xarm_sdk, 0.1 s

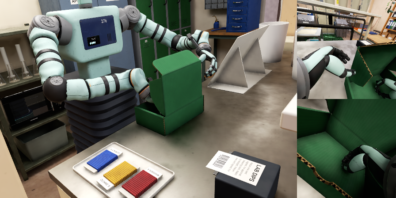R 466 -22 13, 6 21 -98, 100 1 6, 0, tips 13 36 102, 17 48 105, 4 46 102. L 538 130 168, 0 -79 -62, -100 -1 2, 32, tips 14 -16 105, 19 -60 105, 4 -60 105. Base. Camera 1008 -653 456, -65 65 -39, 73 68 -9
right.set_servo_cartesian([465.5, -22.0, 13.0, 176.3, -11.9, 91.4])
right.set_gripper_position(0)
right.move_thumb(13.4, 36.2, 101.8)
right.move_index(17.5, 47.9, 104.5)
right.move_middle(3.8, 46.2, 101.7)
left.set_servo_cartesian([538.3, 130.4, 168.2, 178.5, -52.0, -88.4])
left.set_gripper_position(338)
left.move_thumb(14.4, -15.8, 104.8)
left.move_index(18.6, -60.5, 105.3)
left.move_middle(3.8, -60.5, 105.2)
base.move(0.0, 0.0, 0.0)

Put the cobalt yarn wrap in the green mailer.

right.set_servo_cartesian([464.0, -21.6, 4.6, 176.9, -12.0, 91.2])
right.set_gripper_position(68)
right.move_thumb(13.4, 30.3, 103.8)
right.move_index(17.5, 48.3, 105.1)
right.move_middle(3.7, 49.1, 104.9)
left.set_servo_cartesian([540.8, 157.9, 168.0, 178.4, -52.0, -88.3])
left.set_gripper_position(322)
left.move_thumb(12.6, -17.1, 104.6)
left.move_index(18.5, -61.3, 105.4)
left.move_middle(3.8, -60.3, 105.3)
base.move(0.1, 0.0, 0.0)
